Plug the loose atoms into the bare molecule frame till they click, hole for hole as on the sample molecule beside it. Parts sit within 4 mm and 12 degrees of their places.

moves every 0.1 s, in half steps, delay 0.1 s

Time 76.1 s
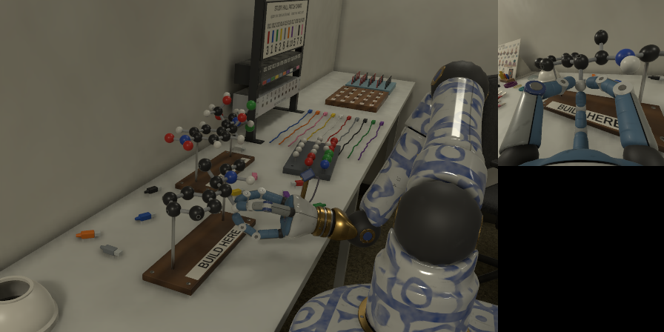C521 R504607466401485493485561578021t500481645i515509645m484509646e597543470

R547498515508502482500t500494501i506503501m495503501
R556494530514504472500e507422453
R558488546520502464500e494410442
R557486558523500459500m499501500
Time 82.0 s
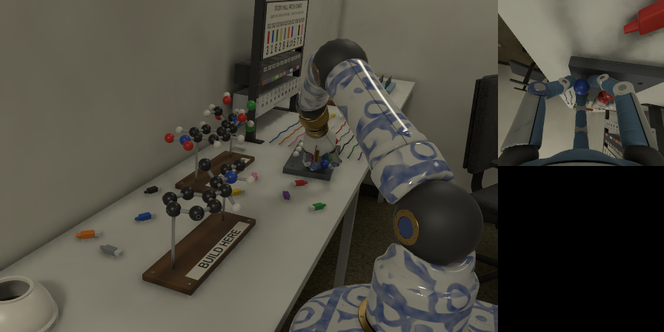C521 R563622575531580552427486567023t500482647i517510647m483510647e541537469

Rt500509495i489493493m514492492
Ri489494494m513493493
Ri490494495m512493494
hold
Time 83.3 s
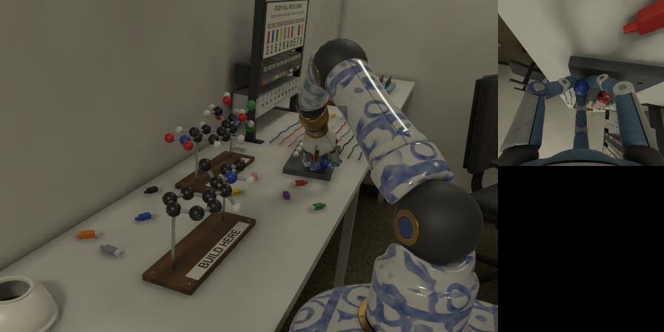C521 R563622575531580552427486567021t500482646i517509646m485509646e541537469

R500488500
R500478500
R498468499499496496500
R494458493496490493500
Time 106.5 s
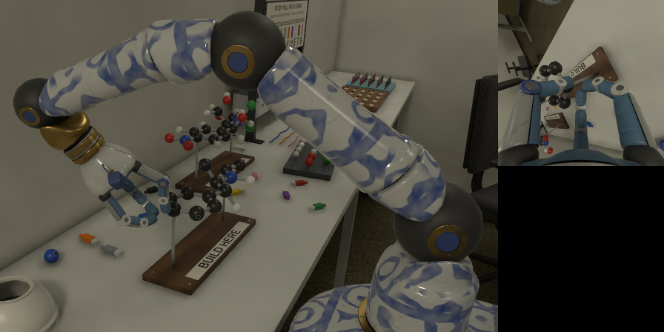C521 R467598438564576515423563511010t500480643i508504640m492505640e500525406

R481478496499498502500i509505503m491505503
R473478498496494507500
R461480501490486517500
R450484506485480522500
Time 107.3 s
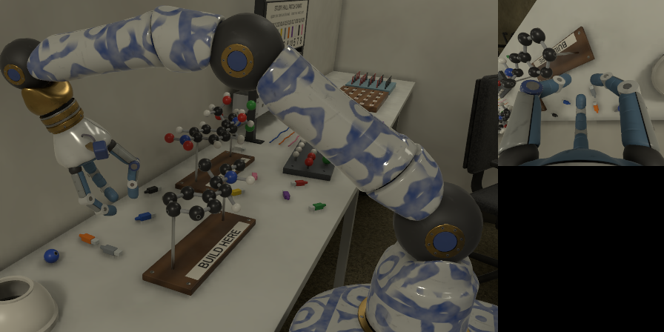C521 R449593440542590514411544485035t500475647i522513646m478513646e500525410

R444528526479468532500
R447536527481466533500
R447544527481466533500
R449548527481468533500
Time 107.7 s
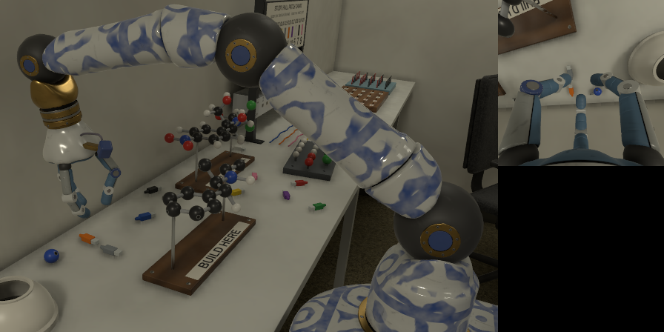C521 R436599446517598507411518458035t500475647i522513646m478513646e501525417

R451556526481468533500
R454560523485470530500
R459558518488476526500
R468552512489482521500
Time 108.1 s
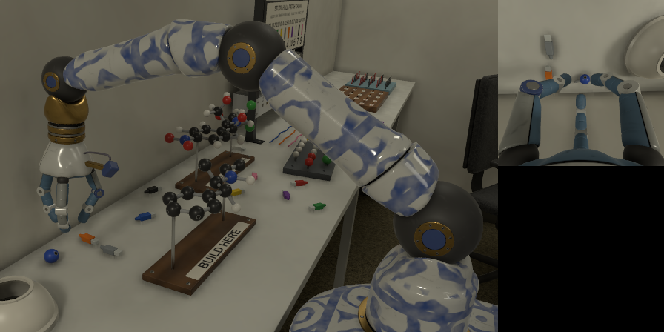C521 R424611451494600495423492437035t500474647i522513646m478513646e502530427

R481542507492488516500
R490530500496494509500
R496516499499498504500
hold
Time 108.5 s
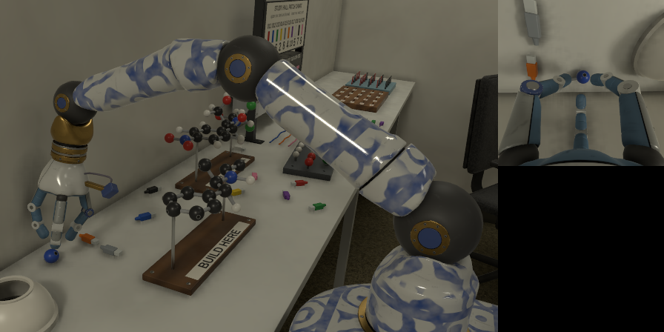C521 R419620452484598488431480431035t500474647i522513646m478513646e501535432

hold
hold
R497508497
R495516495
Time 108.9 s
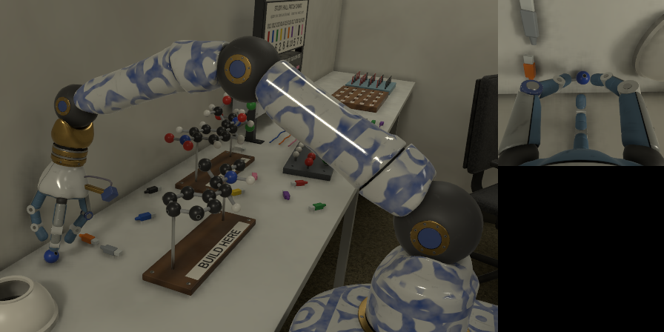C521 R419621452483598488431479431035t500474647i522513646m478513646e501535433

R495522495
R497524495
R497522497
R498516499
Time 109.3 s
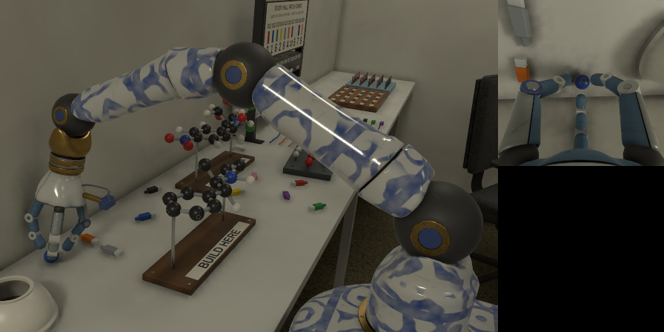C521 R418625451483598488431479431035t500474647i522513646m478513646e500537433

R498510499
hold
hold
Rt500503500i498499500m502499500
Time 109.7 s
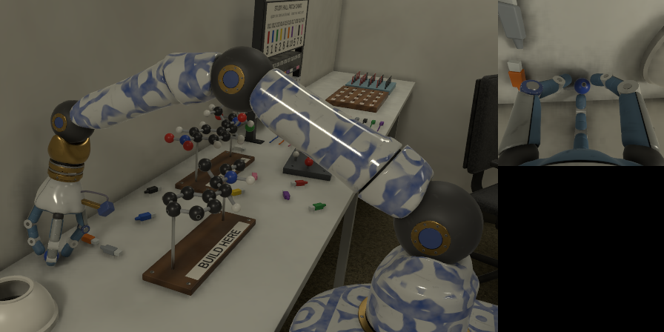C521 R417628451483598488431479431035t500475647i522513646m478513646e499539433

Rt500505500i496498500m504498500
Rt500505500
R500502500t500505500i496498500m504498500
Rt500505500i496498500m504498500
Rt500505500i496498500m504498500
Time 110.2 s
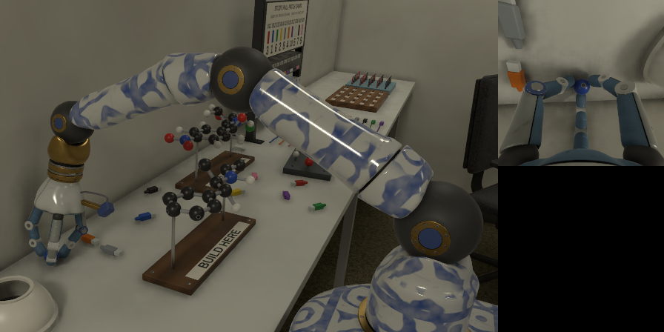C521 R417628451483598488431479431025t500480646i518511646m482511646e499539433

Rt500502499i497498499m503498499
Rt500506496i491494495m509494495
Rt500511494i485491491m515491491
Rt500512494i484491491m516491491
Ri485491492m515492492
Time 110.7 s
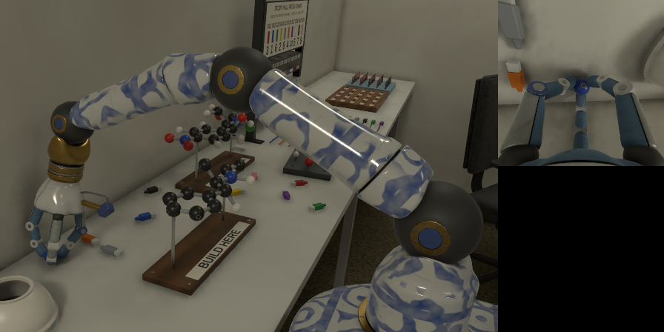C521 R417628451483598488431479431021t500483646i516510646m484509646e499539433

hold
hold
R502490501
R505478503
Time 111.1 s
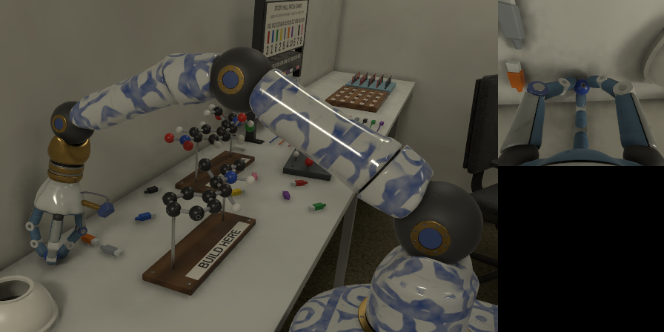C521 R417628451483598488431479431021t500483646i516510646m484509646e499539433

R505468503
R507462504502502501500
R519450504505510505500
R531438499508518508500
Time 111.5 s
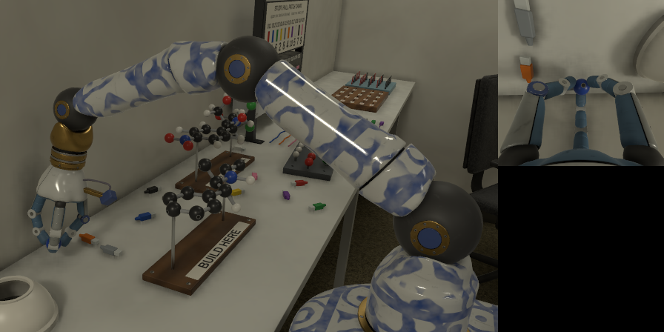C521 R419621451482598489430479431021t500483646i516510646m484509646e501535432

R541436492513524511500
R550442484515528513500
R554450475515528513500
R553460471513528513500
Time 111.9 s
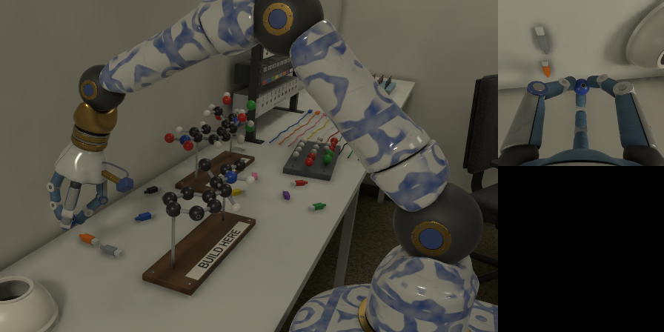C521 R428608449472596504420478444021t500483646i516510646m484509646e513516424

R547470466513530513500
R547478464516530515500
R547482464518530514500
R547484464516530515500
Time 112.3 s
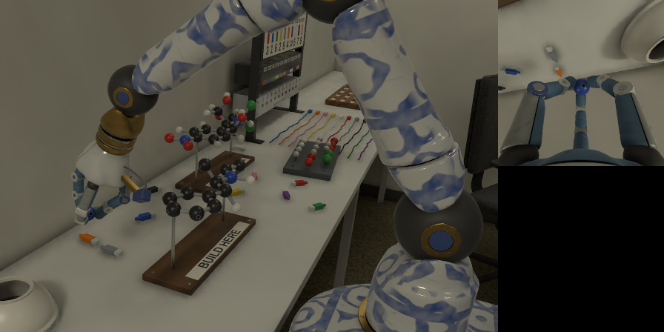C521 R439602442463590522412474460021t500483646i516510646m484509646e525502409

R547488464516528515500i486490492
R549490466516528517500
R550492469517528519500e533494408
R551494473519528518500e530502402
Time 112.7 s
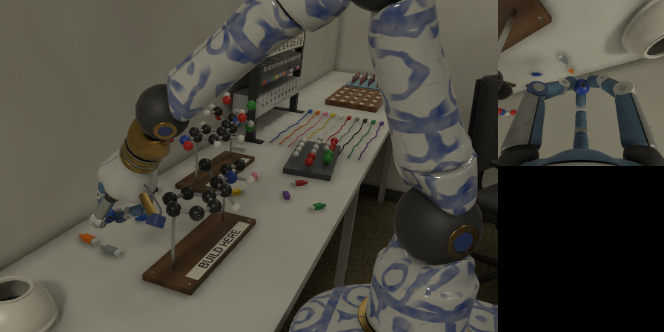C521 R450599435459582540409466476021t500483646i517509646m484509646e535497392

R553494479518526516500e528510401
R549494490516524517500e524520402
R541496500513518513500
R530496507511512510500
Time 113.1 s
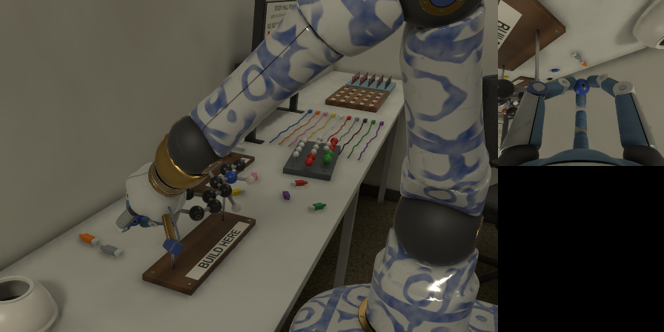C521 R461598432458571556411457488021t500483646i517509646m484509646e541499372

R516498508
R505500503502502501500
R500500502502502500500
hold
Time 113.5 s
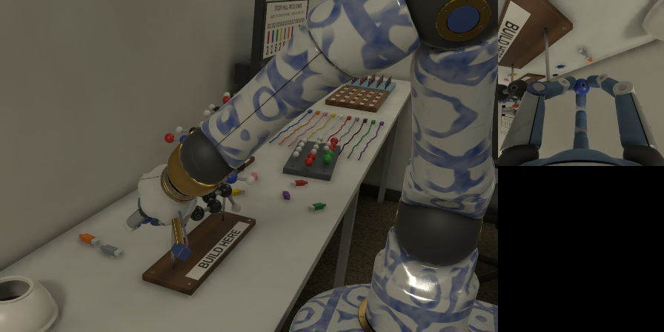C521 R464598434458568560412454490021t500483646i517509646m484509646e543502362

hold
R507506502495504495500
R511510503492506492500
R510506506494504493500
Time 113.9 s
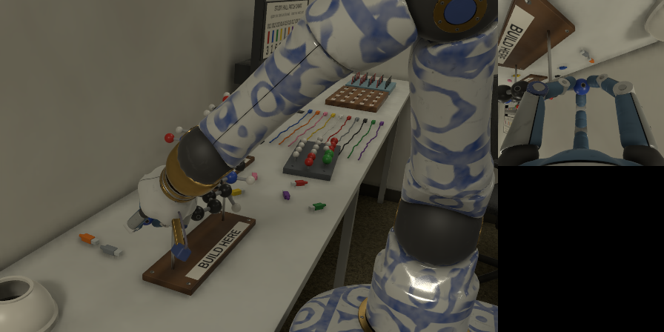C521 R465599434461570560410456493021t500483646i517509646m484509646e543501365

R505500503
R505498503
R505498505
R503500505
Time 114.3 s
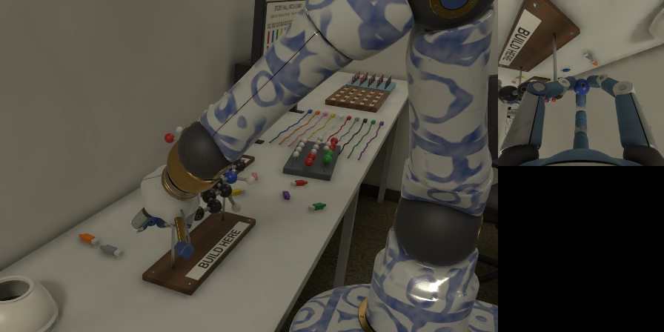C521 R467599435463572559409458494021t500483646i517509646m484509646e543499370

R504500507
R506500507
R505500505
R503500503
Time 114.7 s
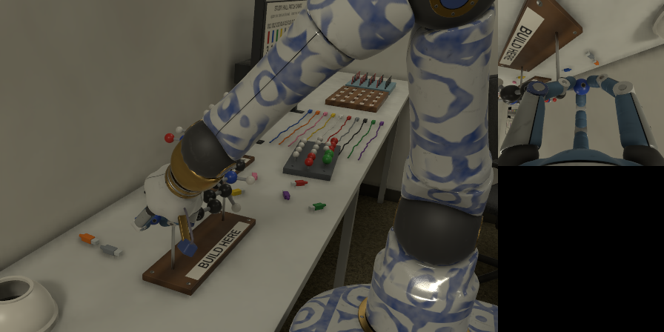C521 R468599436463572559409458494021t500483646i517509646m484509646e543499370

hold
hold
Rt500506498i492495497m507496497
Rt500499500i499500500m500499500
Ri501500500m499500500
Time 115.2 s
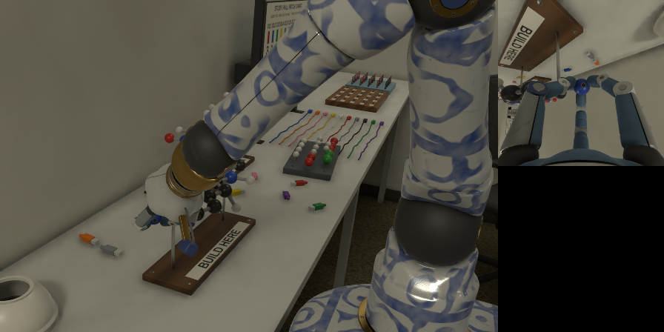C521 R468599436463572559410458494021t500482646i517510646m484509646e543499370

Rt500498500i501500500m499501500
Rt500498500i501500500m498501500
Rt500497500i502501499m497501500
Rt500497500i503501499m497502500
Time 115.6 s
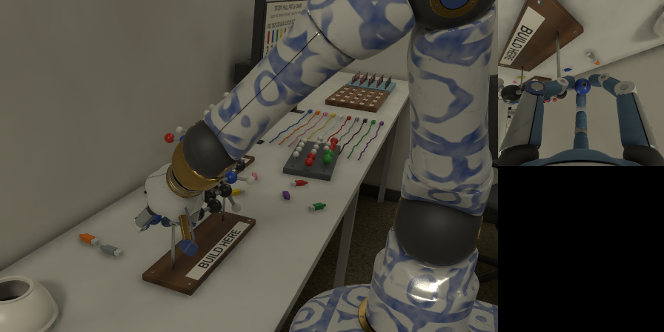C521 R468599436463572559409458494026t500480646i519511647m482510646e543499370

Ri503501499m498501500
Ri501501500
Rt500498500m499501500
Rt500498500m498501500
Rt500498500
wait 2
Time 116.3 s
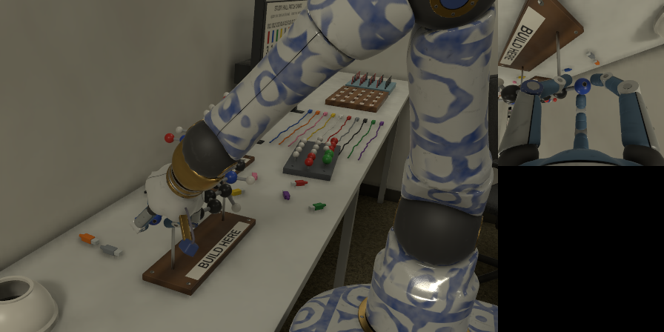C521 R468599436463572559409458494034t500475646i522512646m479512646e543499370

R505492495
R507484488
R509480486500498498500
R509480486501496494500
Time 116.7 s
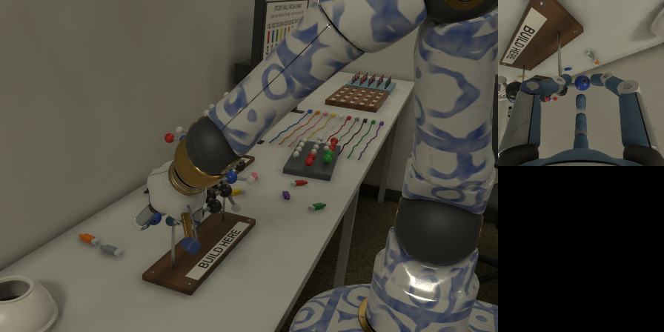C521 R469597434463572559409458494034t500475646i522512646m478513646e546497372

R505482485502492483500
R498486484504488474500t500502500i499499500m502499500
R492488485506484466500t500507500i494496500m507496500
R490490486507480459500t500511500i491495500m510494500
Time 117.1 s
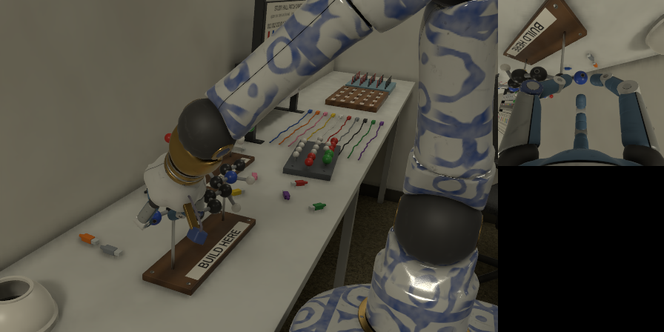C521 R470594431469576558405472486032t500476646i521512646m479512646e550494381

R490494484506478457500t500511500i490495500m510494500
R488496486507476459500t500501500i498499500m502499500
R487498489509476459500t500505498i493496497m507496497
R488500493509476459500t500503500i497498500m503498500
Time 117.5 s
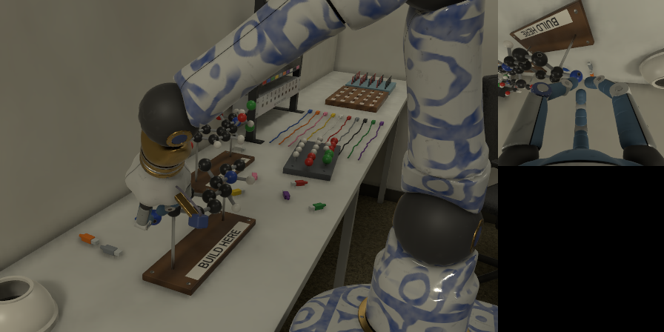C521 R468592428484580558405503469014t500485646i513508646m488507646e545495381

R488502493509476459500t500503499i496498498m504498498
R488502495509476459500t500506498i492495496m508495496
R486504495509476459500t500499501i501501501m499501501
R487504497509476459500t500502499i497498499m503498499
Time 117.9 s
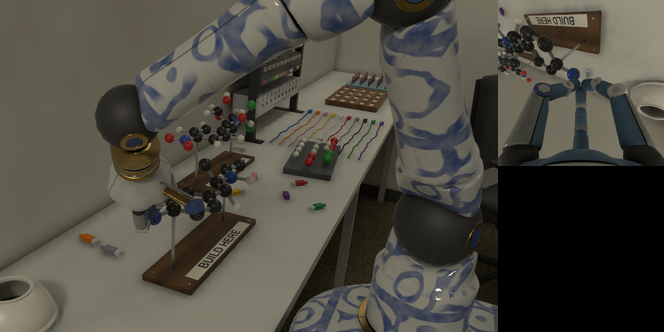C521 R465592426498579561419535453000t500491645i507504644m494503644e536500377

R489506498509478459500t500499502i503502503m498502503
R490506500509478459500t500501500i499500500m501500500
R490508500508480457500t500505498i493496497m507496496
R490510502510480456500t500499501i500500501m499501501
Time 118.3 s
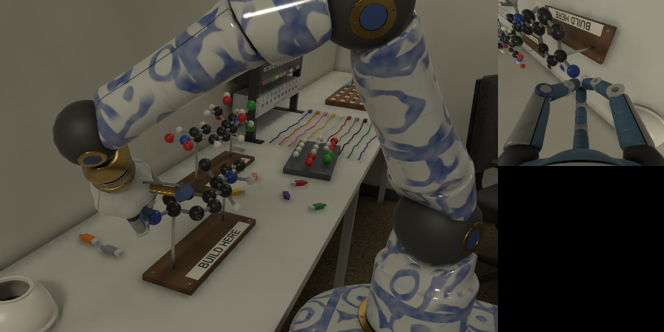C521 R463593426512573567443560444003t500490646i508505646m493505646e526505373

R491510506510482456500t500498501
R494510508511484458500e457542482
R496510509511486460500
R498506511510488465500m499500500
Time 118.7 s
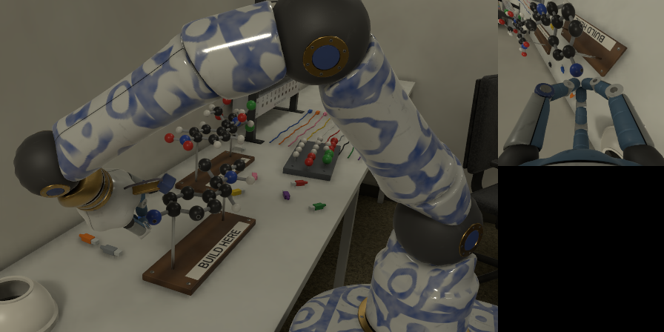C521 R462595428525562574474578444004t500489646i508505647m492505647e516514370

R503504512508492471500
R504504509506496480500
R503502503503498489500
hold
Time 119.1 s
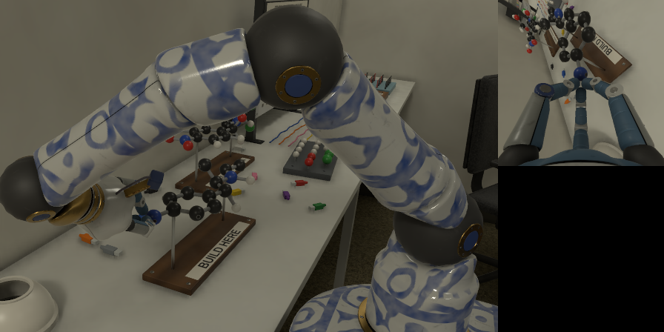C521 R462596430532552579493584447005t500489646i508505647m491505647e510520369

hold
R500500502
hold
hold
R505500505
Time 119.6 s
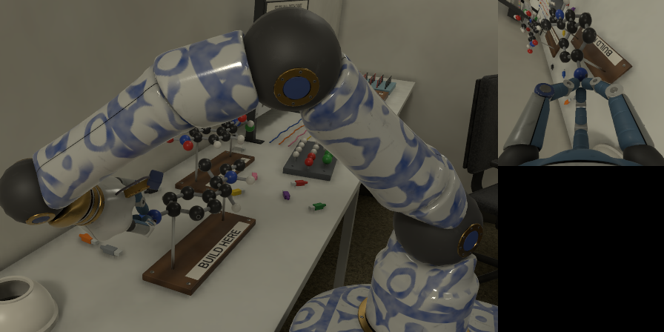C521 R463596430533552579494585447005t500489646i508505647m491505647e510520369

R509502510
R509502512
R511500510
R513500513
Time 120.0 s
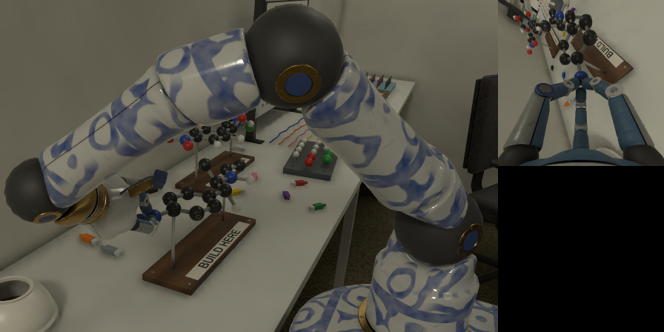C521 R464596432533552579494585447005t500489646i508505647m491505647e510520369

R515500519i501500500
R518500524
R524502529
R521502528i503499501
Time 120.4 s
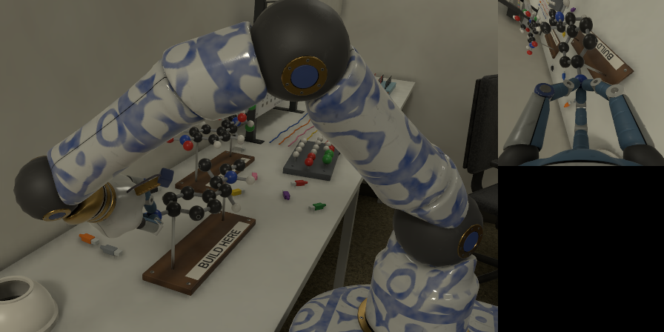C521 R466596432531552579494584447007t500489646i507506646m489507647e512517370

Ri505499502m507496498
Ri507498504m511494496
Rm512493495
R512504524i508498505m513492495
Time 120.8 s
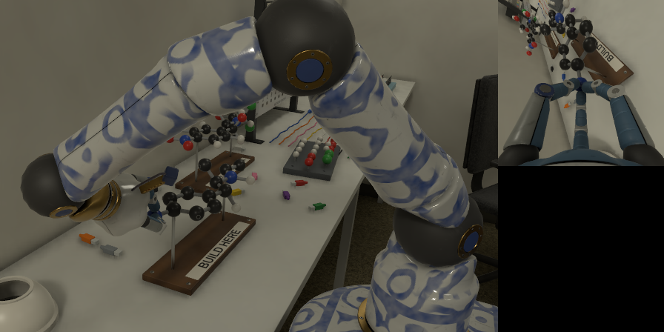C521 R467596433531553579494584446010t500489646i505508644m483510649e513516370

R504504516i509497505m515491494
R496504507i510497506m516490493
R492504500i510496505m516490492
R488502495i509498505m514491493
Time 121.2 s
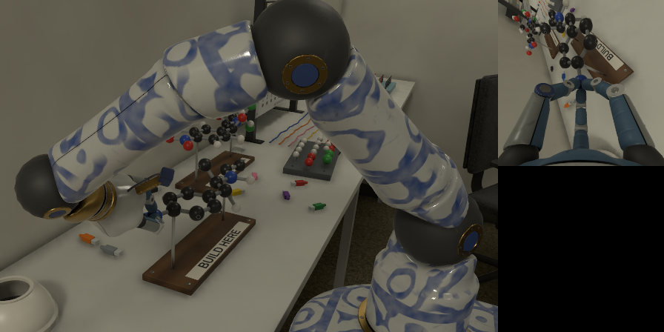C521 R465596432532553579493584446006t500489646i509505646m490506648e512518370

R487502489m509494495
R484502485i501501501m498501501
R491500488i495502498m494503503
Ri494502497m494504503
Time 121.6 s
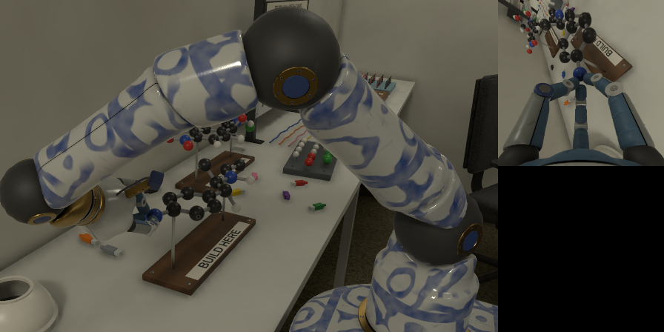C521 R462596430533552579493585447005t500488647i515504650m496502644e510520369

hold
hold
R483500496495500503500t500498500i501501499m496502500
R465502492487502507500t500492500i506504499m492504500
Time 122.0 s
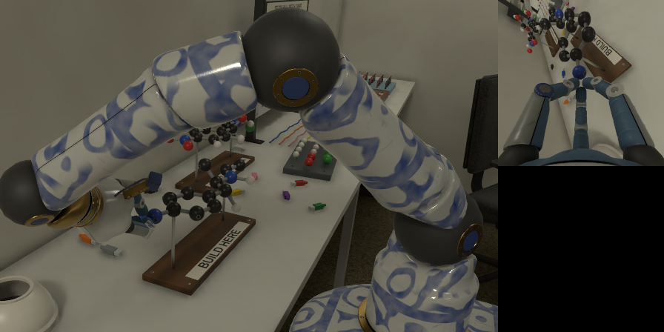C521 R462596429532552579493584447006t500489647i510505647m492505647e509520369

R450506504478504511500t500487500i511507500m488507500
R441508520473504517500t500486500i513508500m487508500
R443510536471506517500
R447512546469506518500t500495500
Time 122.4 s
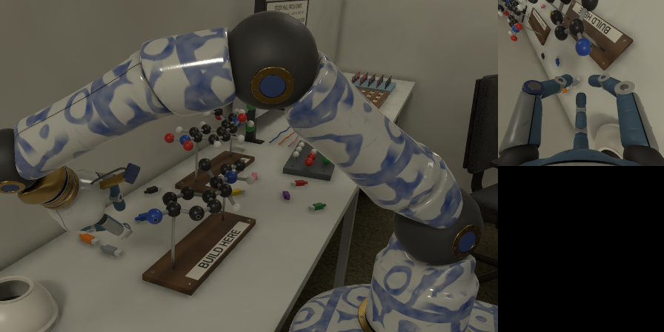C521 R450598431529568568484573434032t500475647i520512646m480512646e506522375

R451514555468506520500
R459516559468506520500e484504563
R464522564467506518500
R466524566467508518500
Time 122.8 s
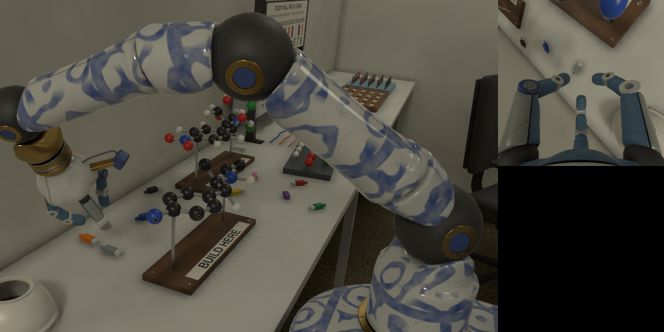C521 R440602442522585548471553420040t500472647i524514646m476514646e501524389

R471528569468508520500
R476532570467508518500
R476538570467508518500
R478544569467508518500
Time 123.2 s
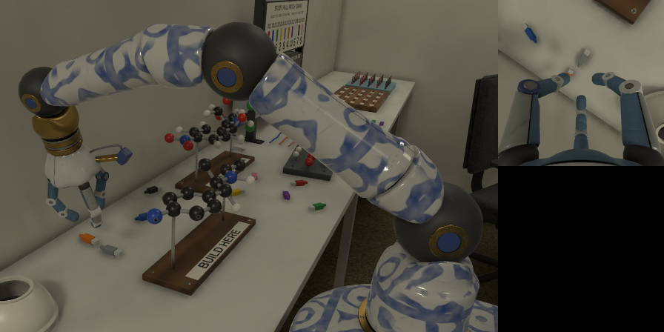C521 R433609456513596525460528413040t500472647i524514646m476514646e498528406

R482546560471506517500
R485546549475506514500
R490540533480506511500
R494534520487504507500
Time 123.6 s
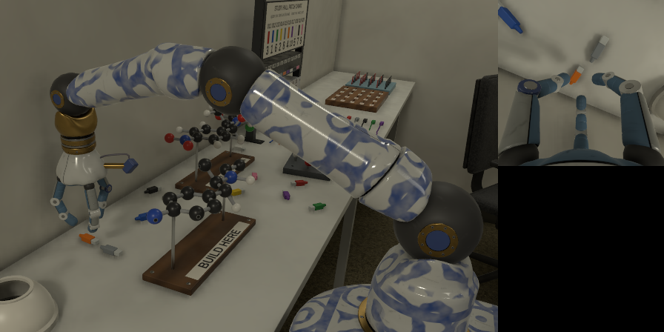C521 R429619467503600504454505412040t500472647i524514646m476514646e496538424

R498518509493502506500
R499506502499500502500
hold
hold
